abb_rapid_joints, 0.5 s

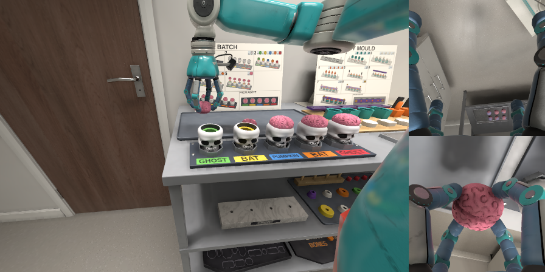R joints 57 66 -47 107 84 -97 -67, 445 -320 102, 1 0 -100, -46 89 -1, 46, tips 0 -29 123, 30 0 123, 0 30 123, -29 0 123. L joints 91 88 -69 110 -69 99 -46, 396 370 265, 0 0 -100, 0 -100 0, 126, tips 0 73 123, 73 0 123, 0 -73 123, -73 0 123. Torso joints 474. Base. Head -41 29. Camera 145 -60 214, 66 -58 -48, -66 -75 0
T_ROB_R: MoveAbsJ [56.7,65.7,-47.2,107.3,83.6,-97.3,-67.2], vmax, fine, tool0;
T_ROB_R: g_MoveTo 45.7;
T_ROB_R: Set_thumb [0.0,-28.7,123.2];
T_ROB_R: Set_index [29.8,0.0,123.4];
T_ROB_R: Set_middle [0.0,30.3,123.1];
T_ROB_R: Set_ring [-29.2,0.0,123.2];
T_ROB_L: MoveAbsJ [91.3,88.3,-68.9,109.7,-69.0,98.6,-46.3], vmax, fine, tool0;
T_ROB_L: g_MoveTo 126.1;
T_ROB_L: Set_thumb [0.0,72.7,123.1];
T_ROB_L: Set_index [72.8,0.0,123.1];
T_ROB_L: Set_middle [0.0,-72.8,123.1];
T_ROB_L: Set_ring [-72.8,0.0,123.1];
Set_torso [473.5];
Set_base [0.0,0.0,0.0];
Set_head [-41.4,28.5];

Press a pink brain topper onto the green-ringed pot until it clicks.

T_ROB_R: MoveAbsJ [54.2,66.9,-46.5,126.6,85.7,-97.8,-61.4], vmax, fine, tool0;
T_ROB_R: g_MoveTo 30.9;
T_ROB_R: Set_thumb [0.0,-14.9,118.2];
T_ROB_R: Set_index [8.4,0.0,114.9];
T_ROB_R: Set_middle [0.0,11.3,116.0];
T_ROB_R: Set_ring [-9.2,0.0,115.3];
T_ROB_L: MoveAbsJ [91.3,88.3,-68.9,109.8,-69.0,98.6,-46.3], vmax, fine, tool0;
Set_base [0.1,-0.1,0.0];
